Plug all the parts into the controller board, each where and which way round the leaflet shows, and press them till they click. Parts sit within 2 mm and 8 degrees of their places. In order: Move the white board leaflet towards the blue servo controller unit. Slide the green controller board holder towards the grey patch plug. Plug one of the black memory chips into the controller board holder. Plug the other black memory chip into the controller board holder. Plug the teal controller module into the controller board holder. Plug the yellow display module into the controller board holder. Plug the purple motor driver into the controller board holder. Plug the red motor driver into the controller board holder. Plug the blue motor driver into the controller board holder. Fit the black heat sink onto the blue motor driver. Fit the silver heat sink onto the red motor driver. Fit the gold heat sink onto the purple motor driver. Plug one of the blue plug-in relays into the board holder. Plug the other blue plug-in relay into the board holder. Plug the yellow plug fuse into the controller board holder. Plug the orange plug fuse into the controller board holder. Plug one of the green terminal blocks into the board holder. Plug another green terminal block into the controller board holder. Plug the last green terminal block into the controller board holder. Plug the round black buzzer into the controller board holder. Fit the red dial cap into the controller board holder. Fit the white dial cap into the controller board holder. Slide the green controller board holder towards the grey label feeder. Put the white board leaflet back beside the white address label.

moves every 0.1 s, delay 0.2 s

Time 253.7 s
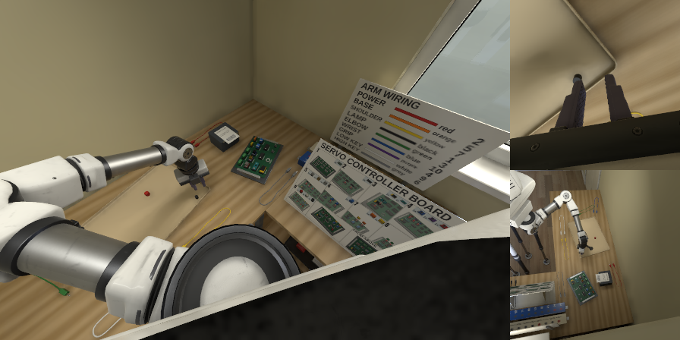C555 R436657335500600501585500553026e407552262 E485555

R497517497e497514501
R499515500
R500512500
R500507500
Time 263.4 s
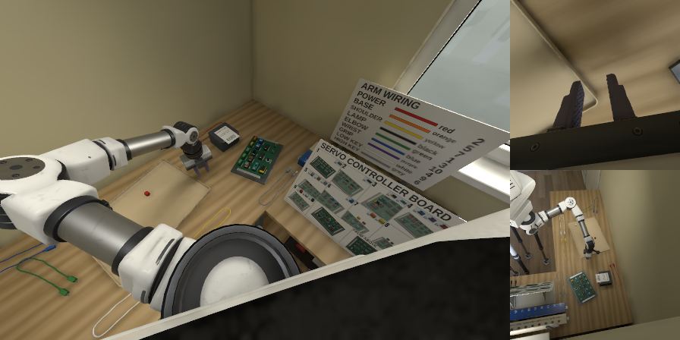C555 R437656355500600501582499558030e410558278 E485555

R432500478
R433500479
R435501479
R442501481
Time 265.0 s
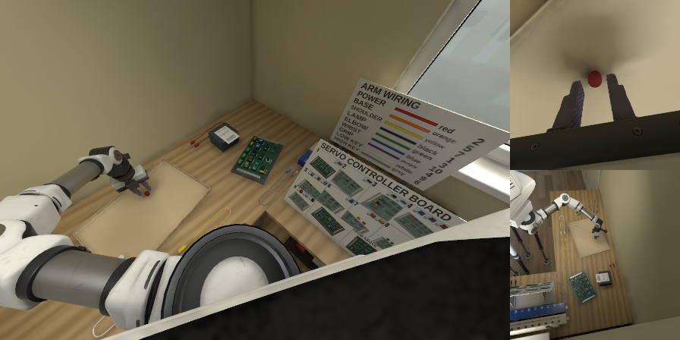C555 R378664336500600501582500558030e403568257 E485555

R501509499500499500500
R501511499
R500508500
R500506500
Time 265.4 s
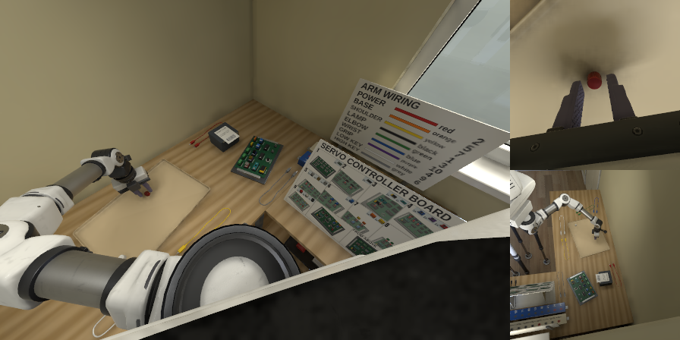C555 R378667336500600500581500558030e403570257 E485555

R500504500
R500503500
hold
hold
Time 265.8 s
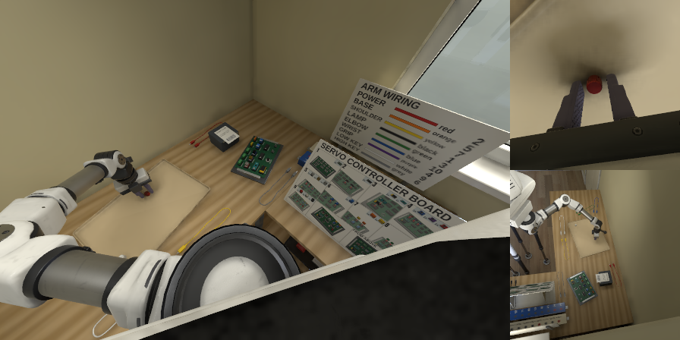C555 R378669336500600501581500558030e403571258 E485555

R500500500500500500470
hold
hold
hold
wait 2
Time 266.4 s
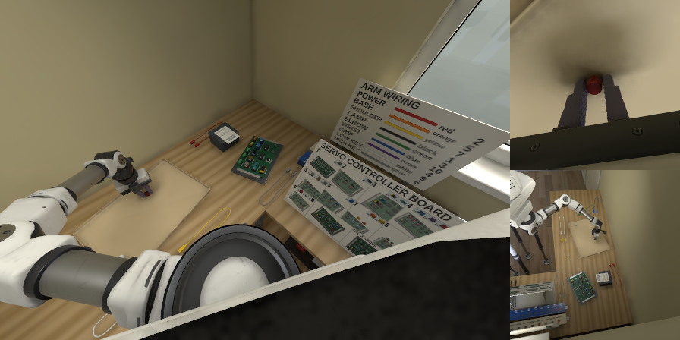C555 R378669336500600501581500558017e403571258 E485555

R500499500
R500497500
R500494500
R500491500
R500489500
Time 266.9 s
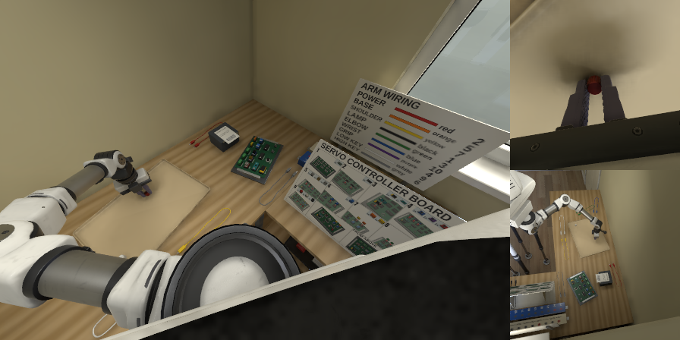C555 R378668336500600501581500558017e403570258 E485555

R500490500
R499493500
R500496500
hold
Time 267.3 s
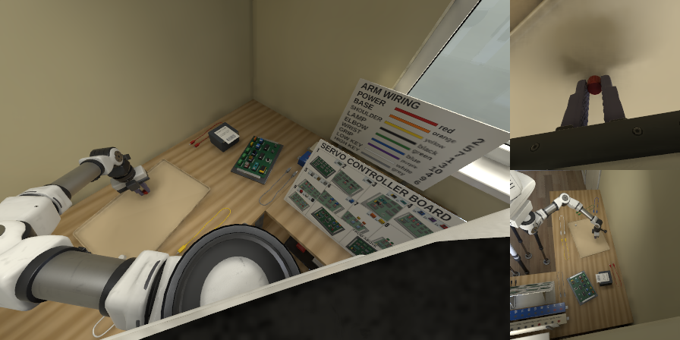C555 R378664336500600501581500558017e403568257 E485555

R500500500
hold
R501500500e500502497
R505495502e500499498
R512490505
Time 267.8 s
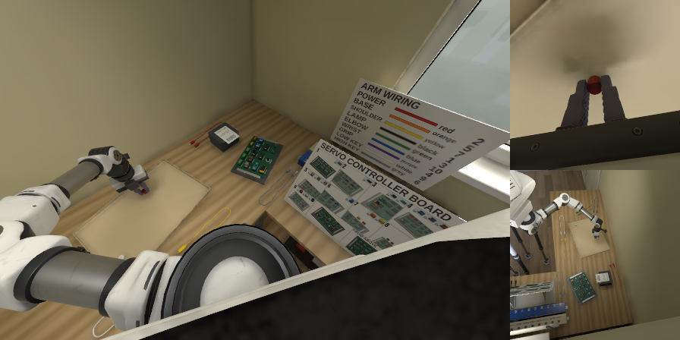C555 R378663336500600501581500558017e403568257 E485555

R523483511
R535481516
R547483522
R556488526
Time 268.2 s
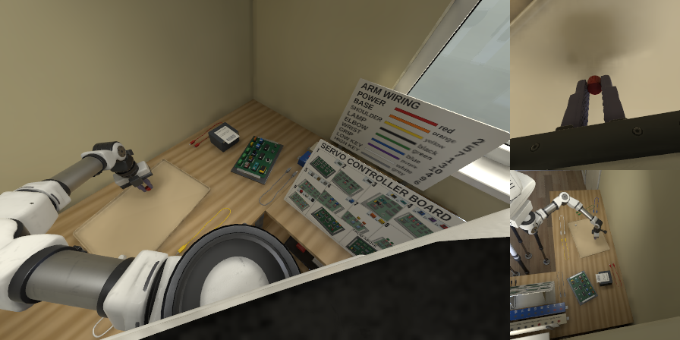C555 R387658340500600501581500558017e404564258 E485555

R563494529
R565498530
R566500530
R565500530
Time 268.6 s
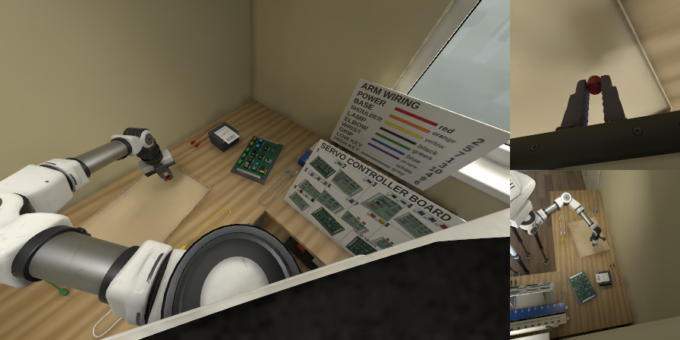C555 R411655351500600501581500558017e406559268 E485555

R565500530
R565500530
R566500530
R566500530
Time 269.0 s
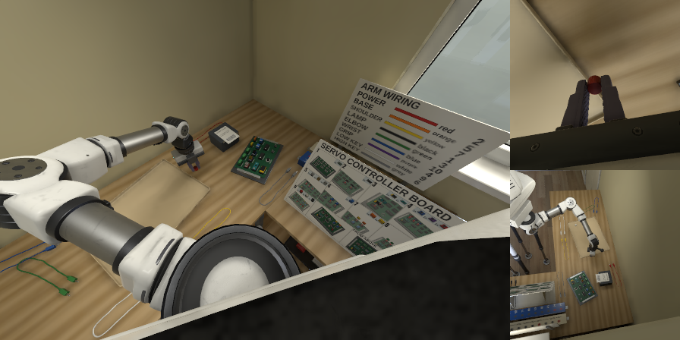C555 R438655363500600500581500558017e412559285 E485555

R565500530
R565500530
R565499530
R565499530
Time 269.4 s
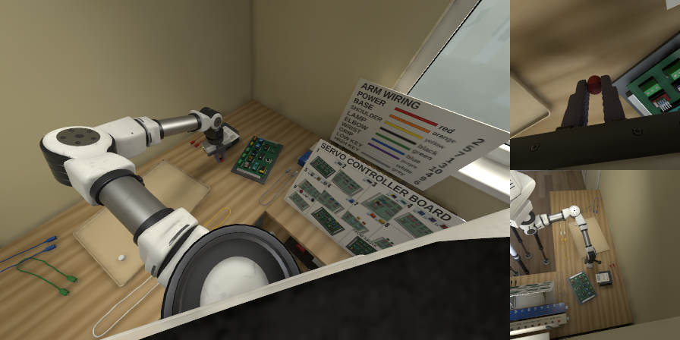C555 R465655375500600500581500558017e423561303 E485555

R565500530
R566500531
R566500531
R564500530
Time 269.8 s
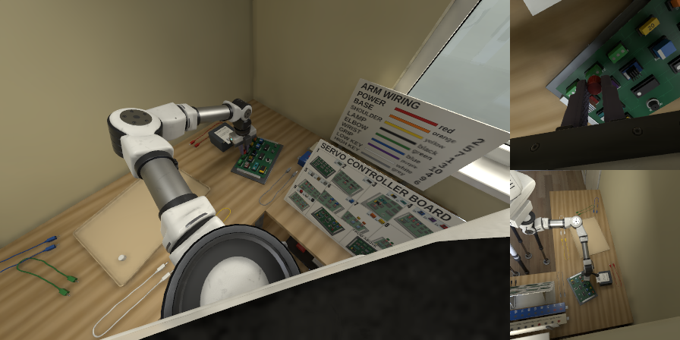C555 R492654388500600500581500558017e440565320 E485555

R559500528
R553500525
R542500519
R530501514
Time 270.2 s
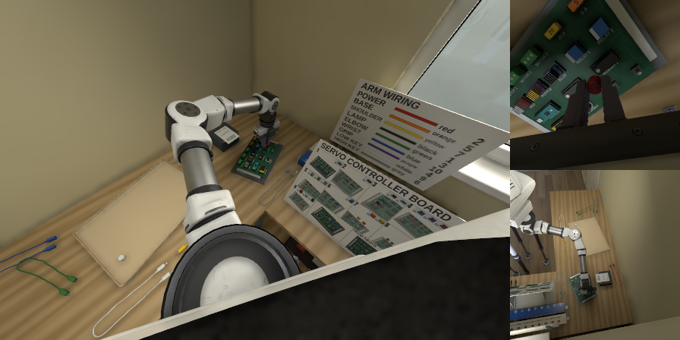C555 R517654399501600500581500558017e461570332 E485555

R517503508
R508505504
R502505502
R500505501
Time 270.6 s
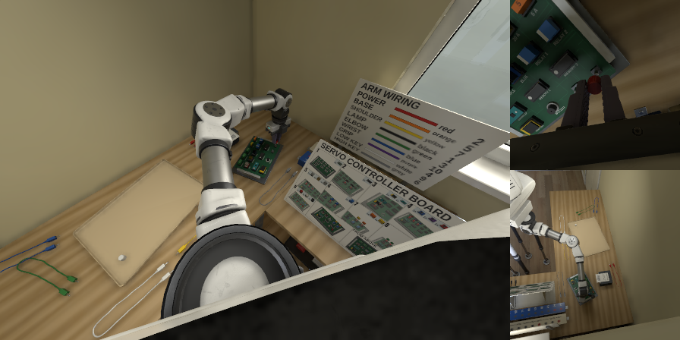C555 R525656403501600500581499558017e470572335 E485555

hold
hold
hold
R499502500
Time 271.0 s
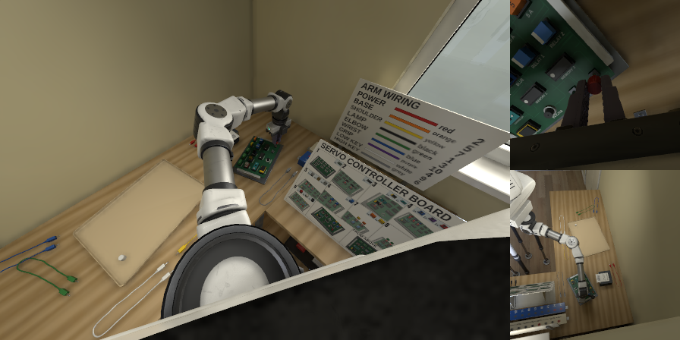C555 R526657403501600500581499558017e471573335 E485555

R499504500
R500506500
R500506500
R500506500
R500506500
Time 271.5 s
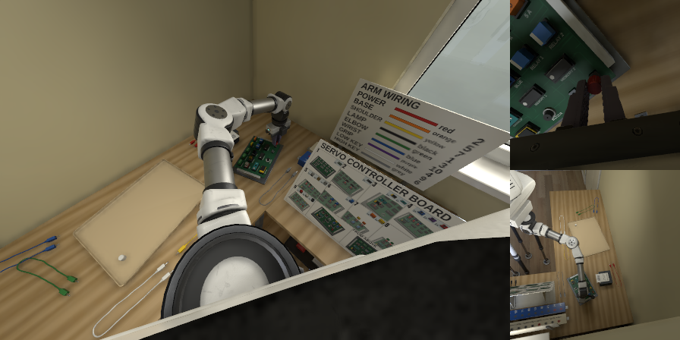C555 R525659403501600500581499558017e471574335 E485555

R500506500
R500507500
R500507500
R500507500
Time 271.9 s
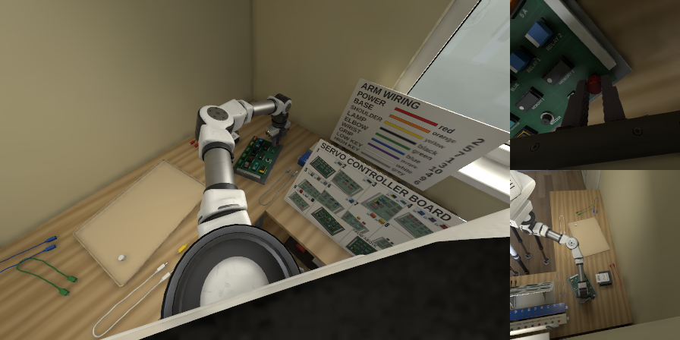C555 R525661403501600500581499558017e471575335 E485555

R500508500
R500510500
hold
hold
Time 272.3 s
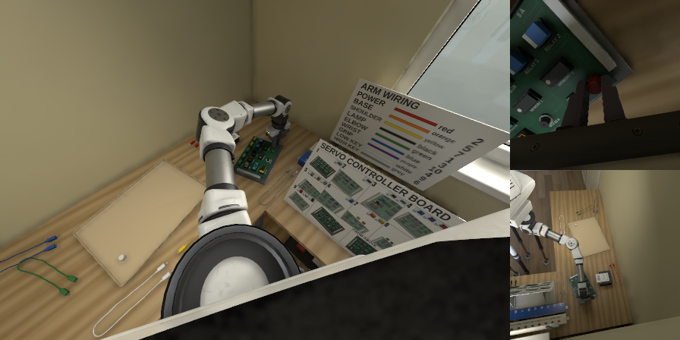C555 R525662403501600500581499558017e472576336 E485555

R500504500
R500500500
R500499500
hold
hold
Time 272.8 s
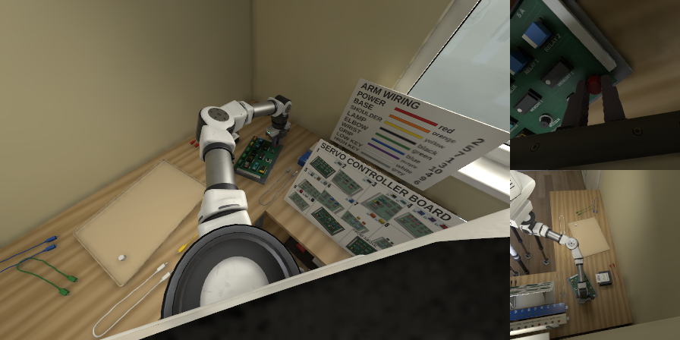C555 R525662403501600500581499558017e472576335 E485555

R500499500500499500514
R500499500500499500507
hold
R500499500501500500500
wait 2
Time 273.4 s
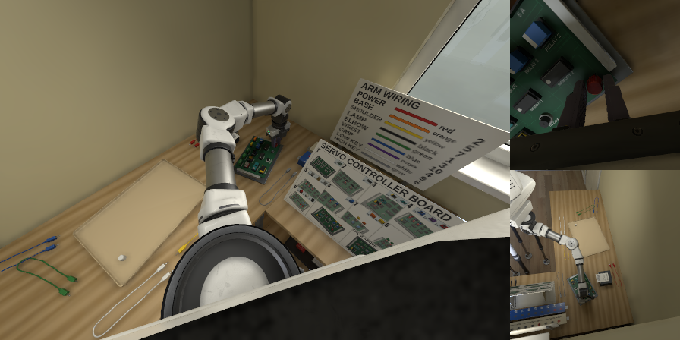C555 R525662403500600500581499559024e472576335 E485555

R500498500
R500494500
R497490498
R493487494
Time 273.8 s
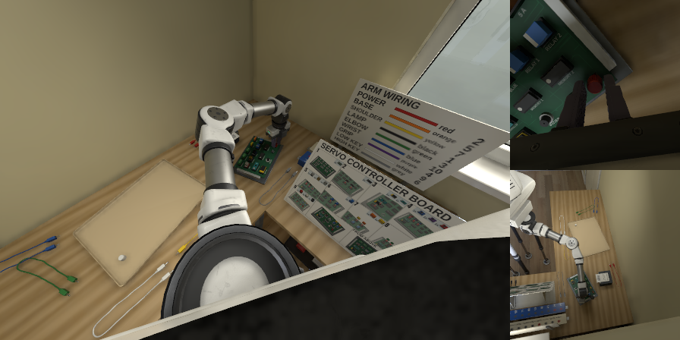C555 R525661403500600501581499559024e471575335 E485555

R486488487500500500506
R477493479
R466498470
R456500462499500500500
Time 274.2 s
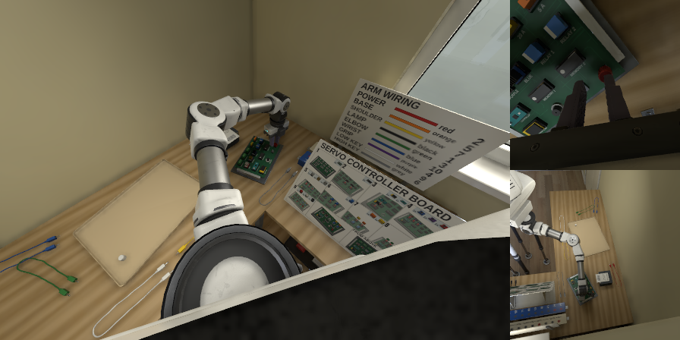C555 R522657399500600501581499559024e467572334 E485555

R450500456
R448500452
R447500452
R447500452
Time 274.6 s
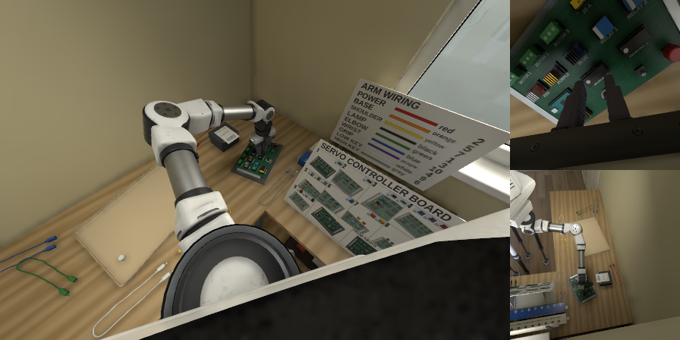C555 R504656384500600501581499559029e448565325 E485555

R447500452e455487453
R447500451e458487449
R447500451e462487446
R447500452
